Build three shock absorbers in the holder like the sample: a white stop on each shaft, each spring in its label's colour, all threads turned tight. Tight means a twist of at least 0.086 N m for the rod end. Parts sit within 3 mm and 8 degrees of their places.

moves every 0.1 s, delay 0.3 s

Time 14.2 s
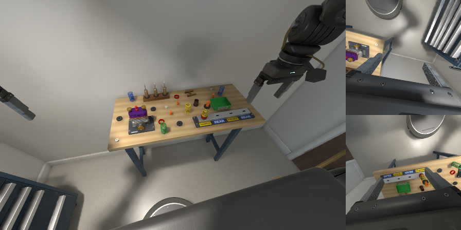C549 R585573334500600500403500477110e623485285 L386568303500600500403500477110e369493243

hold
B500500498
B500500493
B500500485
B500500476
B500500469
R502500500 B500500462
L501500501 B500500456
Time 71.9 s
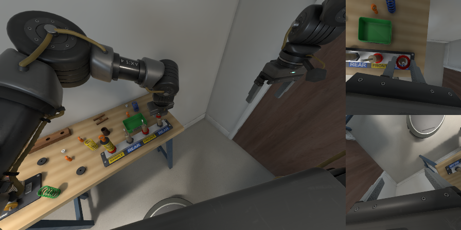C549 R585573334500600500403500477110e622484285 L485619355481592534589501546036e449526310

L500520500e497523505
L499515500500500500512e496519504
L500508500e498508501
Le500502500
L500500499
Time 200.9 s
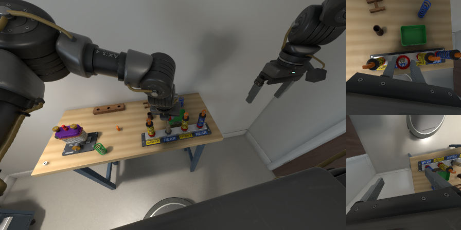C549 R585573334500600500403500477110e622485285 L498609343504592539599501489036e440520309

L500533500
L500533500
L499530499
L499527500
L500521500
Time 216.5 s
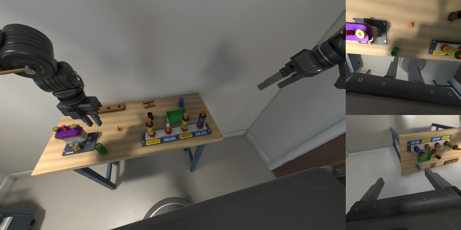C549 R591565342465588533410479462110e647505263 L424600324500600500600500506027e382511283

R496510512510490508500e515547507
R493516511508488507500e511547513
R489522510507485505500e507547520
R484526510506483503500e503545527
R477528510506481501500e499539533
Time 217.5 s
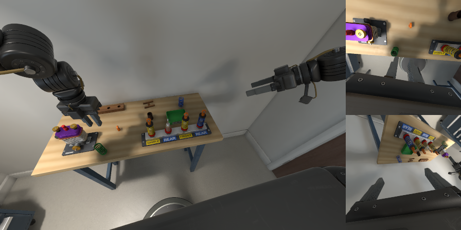C549 R581577352431564532443478421110e657547275 L424600324500600500600500506027e382511283

R462513505510474492500e478496547
R464510504511474491500e475490544
R469508503511475490500e475482539
R475505503511475489500e474476536
R481503504511476487500e473471533
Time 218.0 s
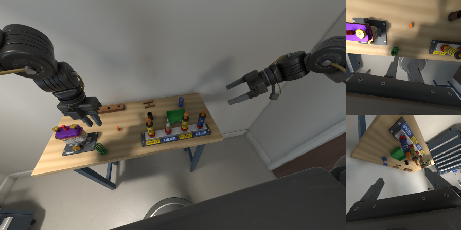C549 R562587356426567511480494402110e648553297 L424600324500600500600500506027e382511283

R487502504511478486500e472469528
R493500505511479485500e474465522
R500499505510481485500e473462517
R507497505509483484500e475461512
R512496505508485484500e476461508
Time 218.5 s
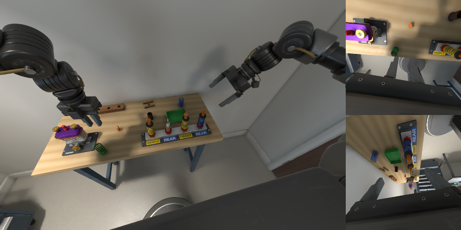C549 R551589358440580496522512403110e635541314 L424600324500600500600500506027e382511283

R517495505507487483500e478462504
R521494505505488484500e479464501
R524492505504490485500e481467498
R525490505504492486500e484469496
R525489504504494487500e486472494
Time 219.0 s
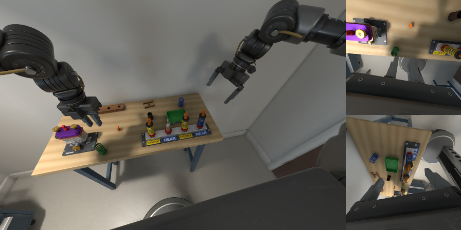C549 R555588361467594495555515418110e621519320 L424600324500600500600500506027e382511283

R523489503503495488500e488476494
R522489502502496489500e489479494
R519490502502497491500e491482494
R516491501502498493500e493485494
R513493501501499494500e494488495
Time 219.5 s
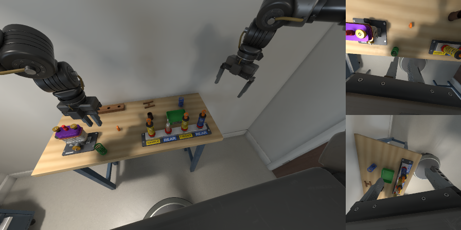C549 R566583363487599498566507425110e616508318 L424600324500600500600500506027e382511283

R510494500500499496500e495491497
R506497500500499497500
R502498500
hold
hold
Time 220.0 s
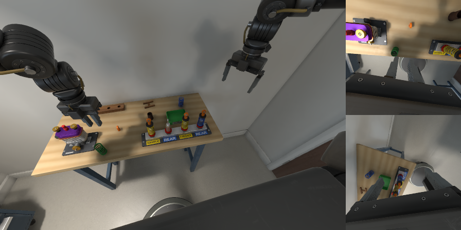C549 R574579363499600500569501428110e612501315 L424600324500600500600500506027e382511283

hold
R491507506
R480515513500501501460
R468525521500501500460
R459530526501500500460
R455534529501500500460
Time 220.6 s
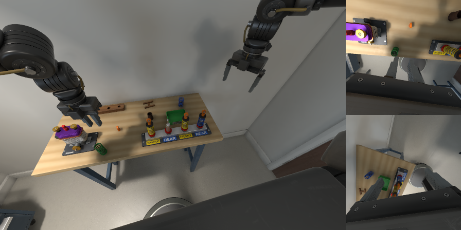C549 R573579364500600500570500428110e611501316 L424600324500600500600500506027e382511284

R455534529500500501464
R455534529
R455533529e452530527
R453534530501500500500
R454535530
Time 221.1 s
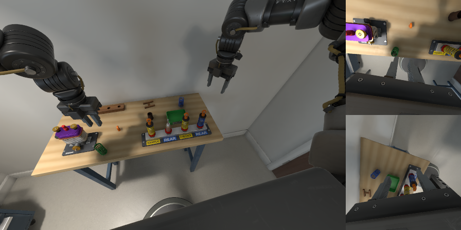C549 R555594376500600500569500428062e594508330 L424600324500600500600500506027e382511283

R454534530
R457532528
R462529525
R468527521e447539502
R478523515
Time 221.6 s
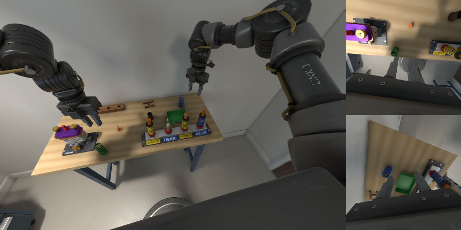C549 R530612392500600499569500428054e561527342 L424600324500600500600500506027e382511283

R486519510
R494511505
hold
hold
R500499500
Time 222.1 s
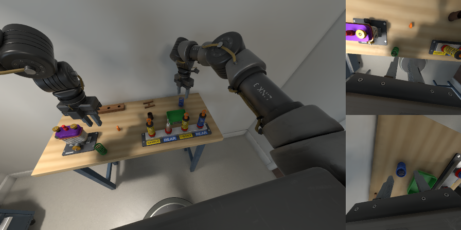C549 R518624400500600500569500428054e542542342 L425600324500600500600500506027e382511283

hold
R500505501
R500515501
R500522501
R499523501
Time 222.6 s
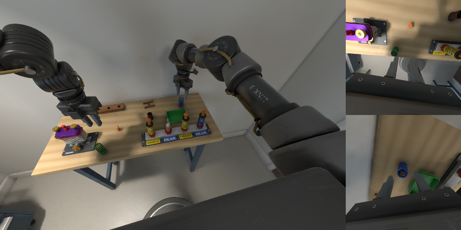C549 R517625400500600500569500428054e542542342 L424600324500600500600500506027e382511283

R499519501
R499515500
R500510500
hold
hold
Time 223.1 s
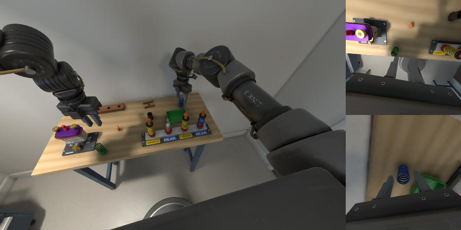C549 R517634400500600500569500428054e540548342 L424600324500600500600500506027e382511283

hold
R500500500500500500460
R500500500500500500460
R500500500500499500460
R500500500500500500460
R500500500500500500463
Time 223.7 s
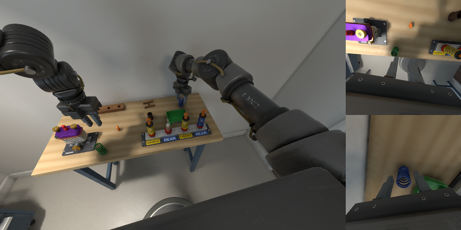C549 R517636401500600500569500428054e540550342 L424600324500600500600500506027e382511283

hold
hold
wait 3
R499485496
R497470490
R492458475
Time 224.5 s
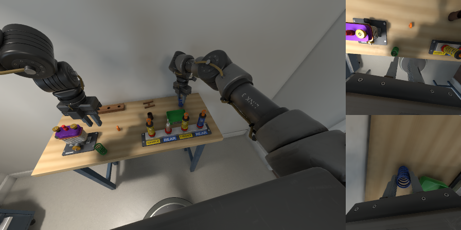C549 R517636401500600500569500428033e540551342 L424600324500600500600500506027e382511283

R487458457
R482459445
R480462440e527462495
R479465438e517460491
R479466438e509462489
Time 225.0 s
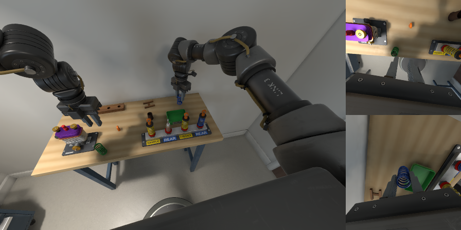C549 R513621389500600501569501428033e550536343 L424600324500600500600500506027e382511283

R480467438e502462487
R480468440e498466486
R482473445e495472487
R485480452
R490495467
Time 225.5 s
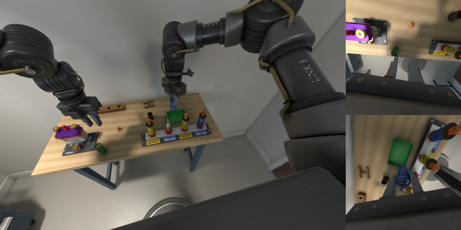C549 R503604360500600501569501428033e559518339 L424600324500600500600500506027e382511283

R494506480
R497510491
hold
hold
hold
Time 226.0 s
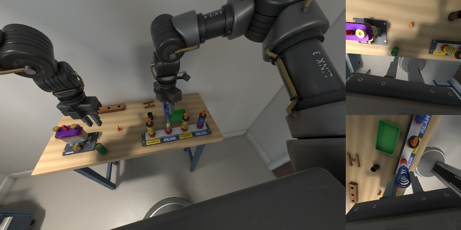C549 R498599342500600500569500428033e557510335 L425600324500600500600500506027e382511284

R499511499
R499522500
R499531501
R500531501
R500531500
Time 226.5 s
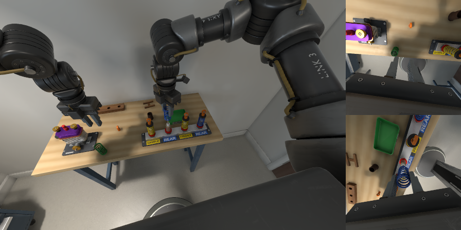C549 R497602342500600500569500428033e556512336 L424600324500600500600500506027e382511284

R500530499
R500527499
R500524500
R500518500500500500500e495509502
R500514500500500500512
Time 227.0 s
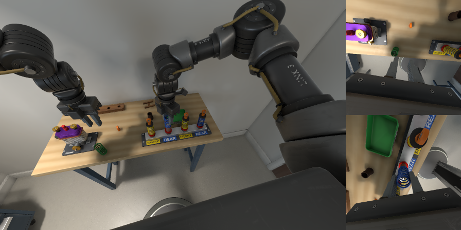C549 R497617342500600500569500428033e554522340 L424600324500600500600500506027e382511283

R500507500
hold
hold
hold
hold
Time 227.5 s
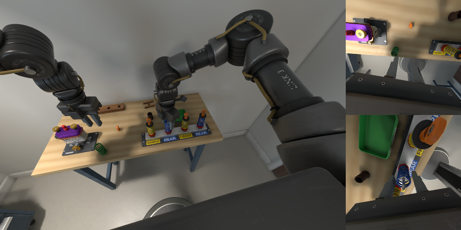C549 R497625342500600500569500428045e552528341 L424600324500600500600500506027e382511283

R500486499 L486501503500500500525
R501470499 L469501506
R502454500 L451502508
R505448501 L439503509e480505482
R517455504 L434503511
R532468507 L433503512
R549484512 L434502512
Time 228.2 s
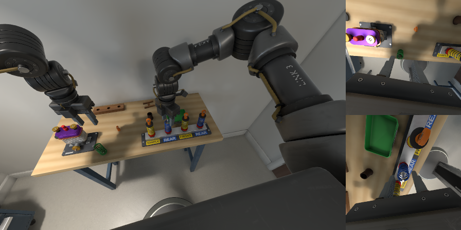C549 R498615342500600500569500428045e554521339 L414600326500600500600500506052e377513280

R560493515e554493495 L434503513
R565498516e558497493 L433503513500499501500
R566498515e558499490 L432503513
R566499515e556504488 L433504512
R565498515e554504485 L437507512
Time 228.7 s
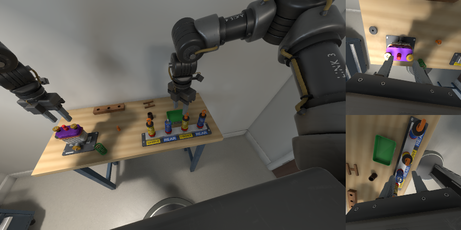C549 R518601347500600500569500428045e578511335 L378602333501600500600499506052e369517274

R564499515e550505483 L450518510
R562498515e546505481 L465530508e503532518
R557499513e539506482 L481547504e497542513
R549498511 L492558502e493545507
R537500509 L498559500e494542504
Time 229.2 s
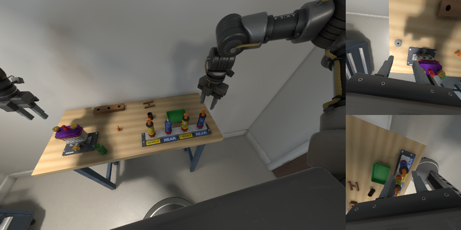C549 R550600355500600500569500428045e605514328 L349607338501600500600499507052e372527281

R526501507 L500551500e497536503
R515501503 L500541500
R506500501 L500529501
L500516500
L500506500
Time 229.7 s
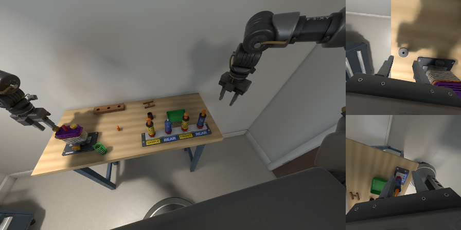C549 R569600359500600500569500428045e616516323 L346631339500600500600500507052e370543284

hold
hold
hold
hold
hold
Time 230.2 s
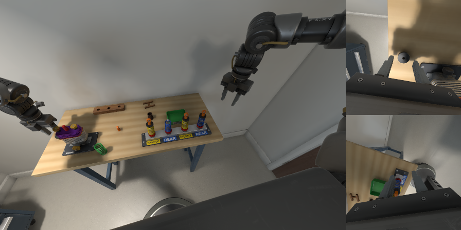C549 R570600360500600500569500428045e616516322 L346639339500600500600500507052e370549285

L501500500
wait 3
L499507500
L499514499
L499518499499501501500
L500515500
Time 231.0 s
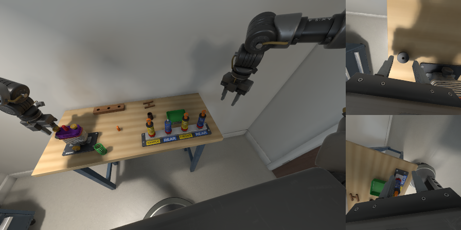C549 R570600360500600500569500428045e616516322 L346639339500600500600500507052e370549285

hold
hold
L500499500
L500500499500500500460
L500500500500500500460
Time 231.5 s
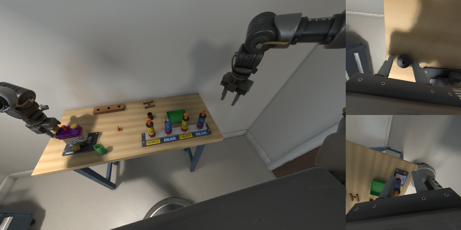C549 R570600359500600500569500428045e616516322 L346645339499600499600501506052e372553286

L500500500500500500460
L500500500500500500460
L500500500500500500465
hold
hold
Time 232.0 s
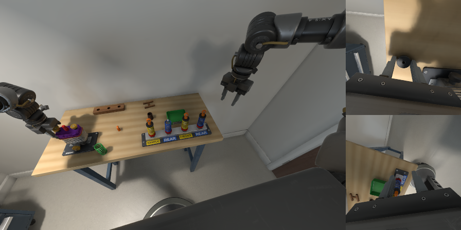C549 R570600360500600500569500428045e616516322 L346645339499600499600501506035e372553286

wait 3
L500485500500500499500
L500468500
L500447500
L501437499
L501431499
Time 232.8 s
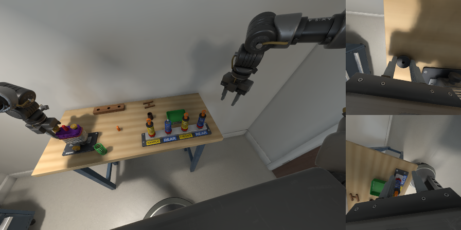C549 R570600359500600500569500428045e617516322 L346642339500600499600500506034e371549285

L503432499
L512443500
L523456501500500500500
L541474502e501473490
L556488502e501476490
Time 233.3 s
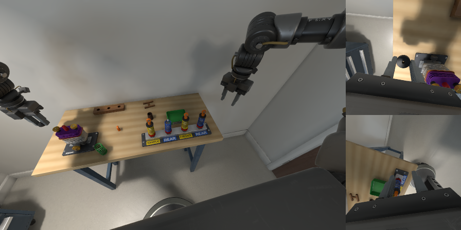C549 R570600360500600500569500428045e616516322 L346614339500600500600500506034e371534283

L567496501e502483494
L571498501e506486499
L571499502e511488505
L571499502e515490510
L571499502e518493514
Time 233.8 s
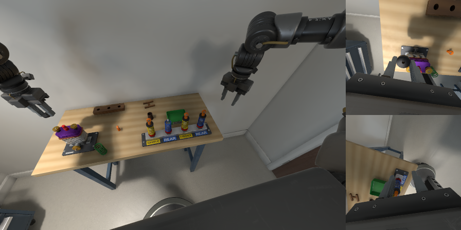C549 R570600360500600500569500428045e616516322 L371601339499600500600501506034e373520279

L572499502
L572499502500500499500e527494520
L572499502e533489521
L571499501e536489521
L570498502e538494522
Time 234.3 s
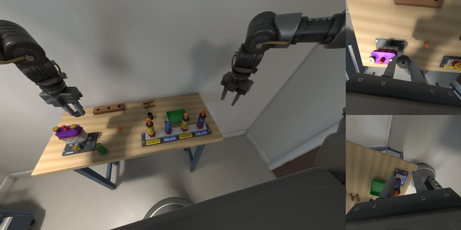C549 R570600360500600500569500428045e616516322 L402601340499600500600501506034e380516285

L570498502e541498523
L570499502e544500523
L571499501e547501522
L570499501e550501519
L571499501e554501517
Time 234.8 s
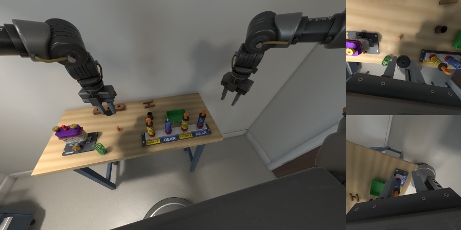C549 R570600360500600500569500428045e616516322 L440600341500600500600500506034e403512298

L570499502e556502514
L569499502e558503511
L568500502501499499500e558504507
L557507501
L545516501
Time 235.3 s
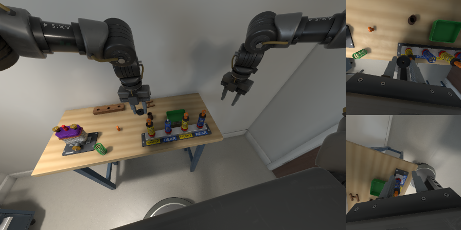C549 R570600360500600500569500428045e616516322 L471600342500600500600500506034e424513305

L526523500
L512524500
L502516500500500500500
hold
hold
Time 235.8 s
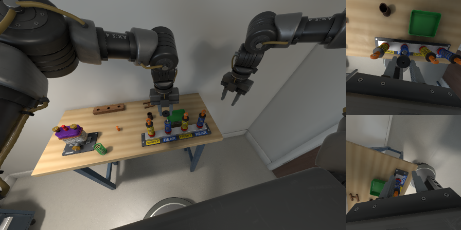C549 R570600360500600500569500428045e616516322 L497605342500600500600500507034e446518308

hold
hold
L499510500
L499519499
L499522499
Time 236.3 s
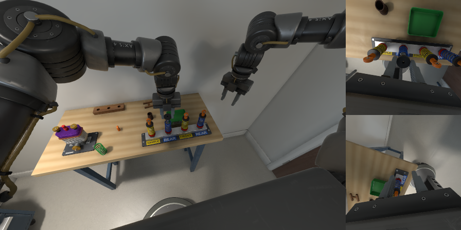C549 R570600360500600500569500428045e616516322 L498609342500600500600500507034e448521309

L500517500500501500512
L500509500
hold
hold
hold
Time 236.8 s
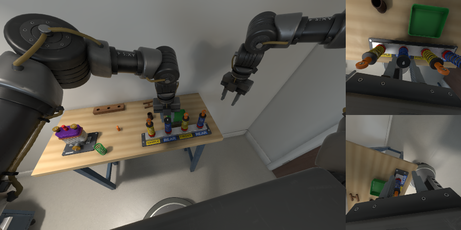C549 R570600360500600500569500428045e616516322 L497616342500600500600500507034e448526310

hold
L500485500500500501500
L500468500
L500449499
L499442499
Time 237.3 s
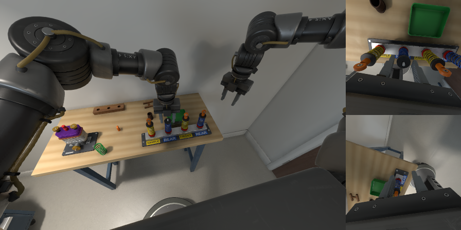C549 R570600360500600500569500428045e616516322 L497617342500600500600500506046e448526311

L492450500500499500500e498461483
L483466502500498500484e491469486
L469491503499497500500e475486494
L456511504499496500500
L446526505500495500500
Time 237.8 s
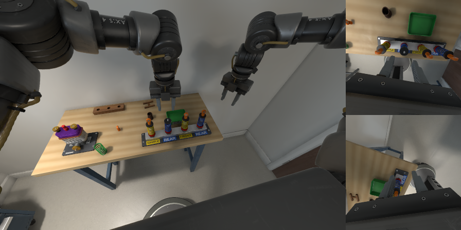C549 R570600360500600500569500428045e616516322 L496594342499600501600501507046e448512305

L440532506500494500500
L439535506500494500500
L440535505500494500500
L440535505500494500500
L439534505500494500500
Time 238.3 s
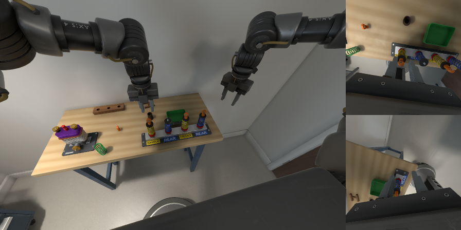C549 R570600360500600500569500428045e617516322 L469603345500600500599500516030e425514305

L439534506500494500500e463519495
L441533506500494500500
L447531505500494501500
L456529504500495501500
L470525503
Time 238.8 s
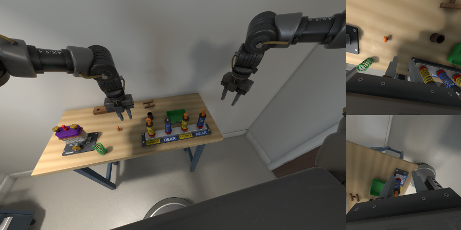C549 R570600360500600500569500428045e617516322 L443619347500600500597500525030e408523304

L482522502501499500500
L492514500
hold
hold
hold
